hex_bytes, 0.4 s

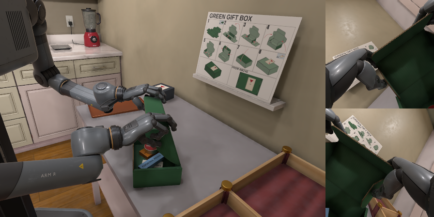R 19 344 513, 76 59 29, 55 -81 20, 54, tips 16 12 124, 27 84 125, 6 81 125, -13 40 66. L -7 344 709, 80 60 -7, -59 80 6, 50, tips 16 -16 123, 27 -84 124, 6 -82 124, -13 -40 64. Base. Camera 529, 2 45 89, 100 -4 0

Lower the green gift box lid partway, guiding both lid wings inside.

8087BB7ED7D581E7F69438028098017F97D77F98007DA7F97FF8017DF80C83E7E983C82682A8977F982F8028028068008008168017FF7FF7DE800800800
